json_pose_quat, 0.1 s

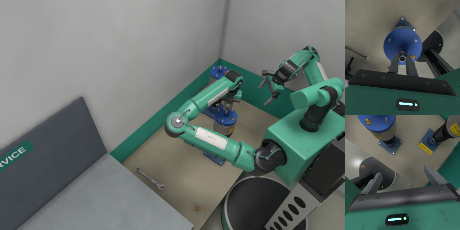R 363 -92 1099, 26 23 -94, 87 -49 12, 110. L 425 114 1071, 0 1 -100, -72 -70 -1, 18. Base. Camera -193 844 2091, 56 -34 -76, -55 -83 -4
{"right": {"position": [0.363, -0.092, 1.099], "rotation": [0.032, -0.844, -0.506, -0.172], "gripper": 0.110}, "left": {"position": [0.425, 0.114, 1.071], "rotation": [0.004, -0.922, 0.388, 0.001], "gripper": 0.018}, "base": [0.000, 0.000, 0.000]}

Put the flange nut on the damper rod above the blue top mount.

{"left": {"position": [0.422, 0.114, 1.071], "rotation": [0.005, -0.922, 0.388, 0.002], "gripper": 0.007}}
